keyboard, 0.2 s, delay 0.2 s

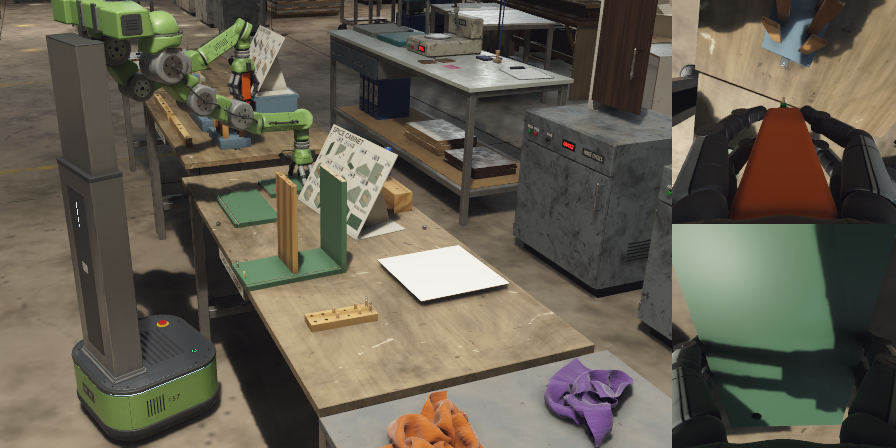R -128 983 2739, 0 100 1, -39 0 92, 126, tips 19 -86 138, 18 85 139, -18 85 139, -18 -86 138. L -367 695 2997, 0 100 0, 76 0 65, 35, tips 20 24 145, 18 -27 146, -18 -25 146, -18 26 146. Base. Camera 988, 0 39 92, 100 0 0

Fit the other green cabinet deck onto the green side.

R> r19 L> d1 x15
